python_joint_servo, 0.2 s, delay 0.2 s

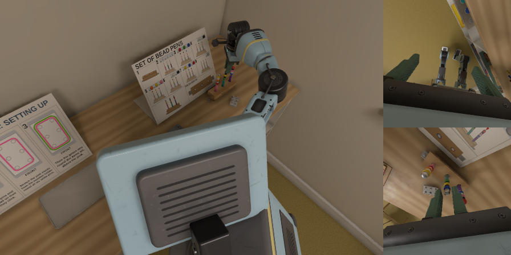R joints 94 130 -77 63 -68 89 105, 23 -817 941, 1 0 -100, 16 -99 0, 20. L joints 152 38 -78 124 126 -100 92, 340 135 1044, 0 0 -100, 0 -100 0, 110. Torso joints 308. Base. Camera 217 66 1741, -4 -55 -83, -100 -5 8
right.servo_j([1.635, 2.270, -1.350, 1.100, -1.187, 1.548, 1.841])
right.gripper.move(0.020)
left.servo_j([2.645, 0.668, -1.359, 2.165, 2.190, -1.753, 1.599])
left.gripper.move(0.110)
torso.move(0.308)
base.move(0.000, 0.000, 0.000)

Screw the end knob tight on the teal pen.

right.servo_j([1.707, 2.255, -1.325, 1.096, -1.268, 1.601, 0.960])
left.servo_j([2.644, 0.668, -1.360, 2.166, 2.189, -1.752, 1.599])
